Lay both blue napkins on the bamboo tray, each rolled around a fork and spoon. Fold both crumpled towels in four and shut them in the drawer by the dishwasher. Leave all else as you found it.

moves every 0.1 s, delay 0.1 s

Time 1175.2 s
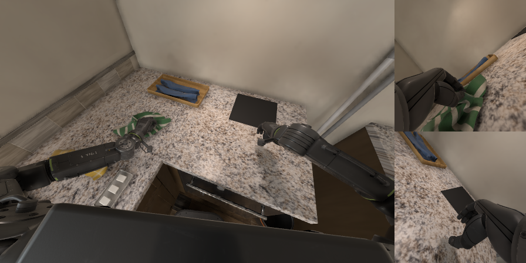C555 R563616325501600509510491599039t512514605i518566605m503565605r490566602l477568592e617582247 L442631354516578561481563425000t513456600i518453605m504454604r490458602l477456592e378581265 E506554

Lm500508496
L500498499i498520491l500501500
L501492500r500501500
L501485501t504478485i498520490m501509496
L502475502
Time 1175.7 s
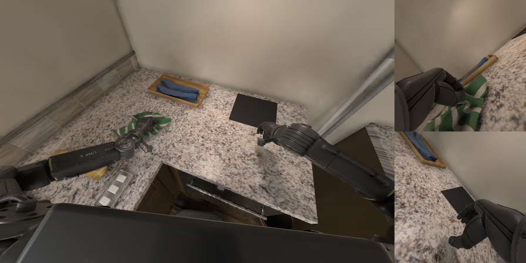C555 R563616325501600509510491599039t512514605i518566605m503565605r490566602l477568592e617582247 L442630354516578561481563425000t513456600i517453606m503454604r490458602l477457592e378581265 E506554

L502467503
L503461505t504477485
L504460506i498520490
L505461506500501500500
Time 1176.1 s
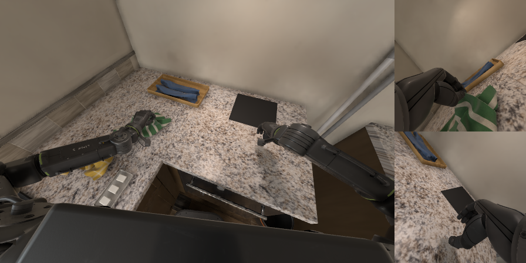C555 R563616325501600509510491599039t512514605i518566605m503565605r490566602l477568592e617582247 L443619355516578561481563425000t513456600i518453606m503454605r490459602l477457592e377576265 E506554

L506461506
L509461507
L511461507501501500500
L512462507e502490512
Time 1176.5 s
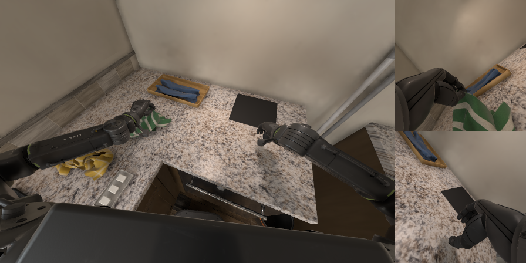C555 R563616325501600509510491599039t512514605i518566605m503565605r490566602l477568592e617582247 L445607358516578561480563425000t514456601i519453606m503454605r490459602l477457592e376571267 E506554

L514462507501501499500
L515462507501502499500
L517463507502502499500
L518463508
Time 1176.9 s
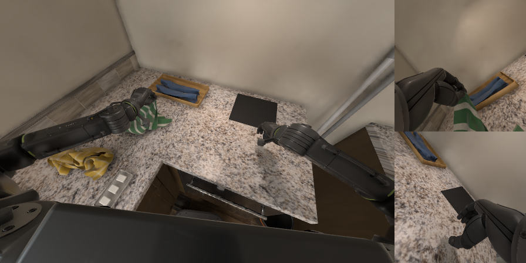C555 R563616325501600509510491599039t512514605i518566605m503565605r490566602l477568592e617582247 L450594361517577561480564426000t514456601i519453606m503454605r490459602l477457592e376569271 E506554

L520464508502502500500
L519467508
L518471507502502500500
L515477505
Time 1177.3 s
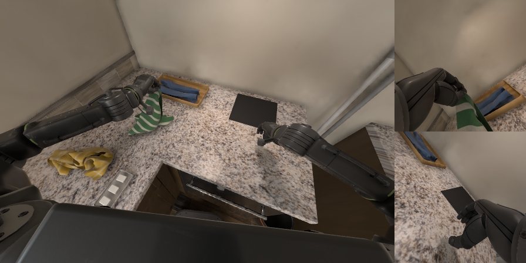C555 R563616325501600509510491599039t512514605i518566605m503565605r490566602l477568592e617582247 L456583364519576562478565427000t514456601i519453606m503454605r490459602l477457592e379568277 E506554

L511482503
L507489501
hold
hold
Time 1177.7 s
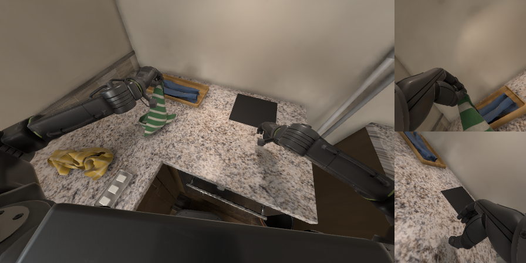C555 R563616325501600509510491599039t512514605i518566605m503565605r490566602l477568592e617582247 L460577365519575563478566428000t514456601i519453606m503454605r490459602l477457592e381568281 E506554

hold
hold
hold
hold
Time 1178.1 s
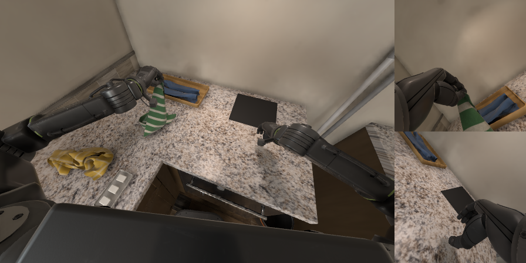C555 R563616325501600509510491599039t512514605i518566605m503565605r490566602l477568592e617582247 L460577365519575563478566428000t514456601i519453606m503454605r490459602l477457592e382568281 E506554

hold
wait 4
R500497499 L500497499e500496501
R500492499e500493501 L500492499e500490501
R500484499e500485501 L500483499e500482501
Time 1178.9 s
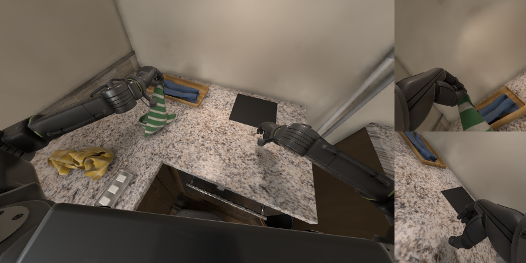C555 R563616325501600509510491599039t512514605i518566605m503565605r490566602l477568592e617582247 L460577365519575563478566428000t514456601i519453606m503454605r490459602l477457592e382568281 E506554

R500476499e500478501 L500476499e500477501
R500468498e500473502 L500468499e500472501
R500468498e500472501 L500468499e500472501
R500469499e500472501 L500469499e500472501
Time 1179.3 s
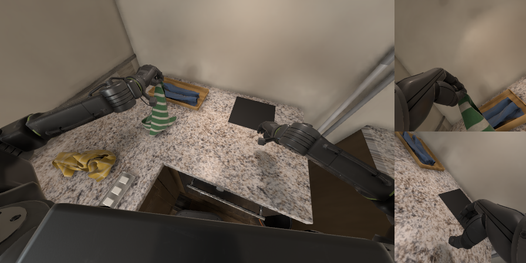C555 R563615325501600509510491599039t512514605i518566605m503565605r490566602l477568592e617583247 L460576365519575563478566428000t514456601i519453606m503454605r490459602l477457592e382568282 E506554

R500471499e500472501 L500470498e500472500
R500472499e500473501 L500471498e500473500
R500473499e500474501 L500472498e500474500
R500474499e499475501 L500475499e500475500
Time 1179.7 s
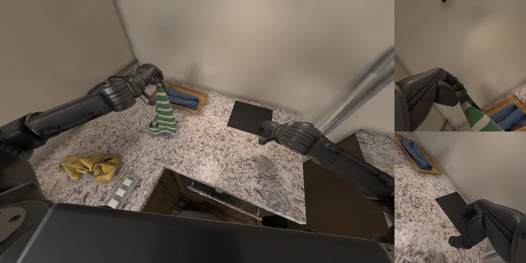C555 R563614325501600509510491599039t512514605i518566605m503565605r490566602l477568592e618583247 L460575365519575563478566428000t514456601i519453606m503454605r490459602l477457592e382567282 E506554

R500474499e499475501 L500474499e500474500
R500473499e499474500 L500474499e500474500
R500475499e499474500 L500474499e500474500
R500479499e499476499 L500479499e500476499
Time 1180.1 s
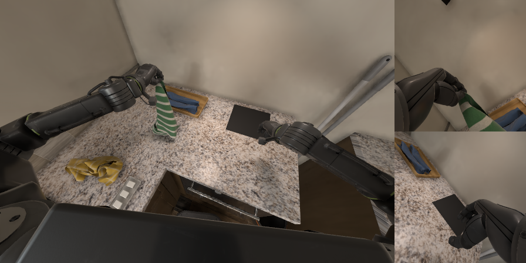C555 R563614325501600509510491599039t512514605i518566605m503565605r490566602l477568592e618583247 L460576365519575563478566428000t514456601i519453606m503454605r490459602l477457592e381567282 E506554

Re499484500 L500487499
R500494498
hold
R500498499
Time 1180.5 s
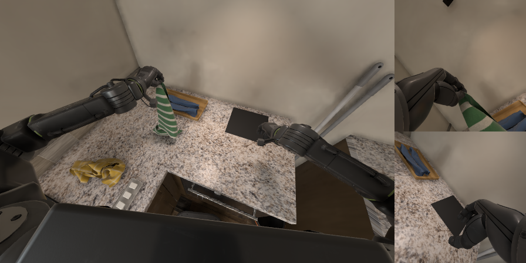C555 R563616325501600509510491599039t512514605i518566605m503565605r490566602l477568592e617582247 L460577366519575563478566428000t514456601i519453606m503454605r490459602l477457592e382567282 E506554

hold
hold
hold
hold
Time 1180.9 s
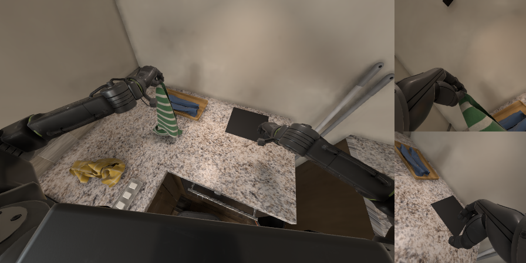C555 R563616325501600509510491599039t512514605i518566605m503565605r490566602l477568592e618582247 L460577365519575563478566428000t514456601i519453606m503454605r490459602l477457592e382567281 E506554

hold
hold
hold
hold
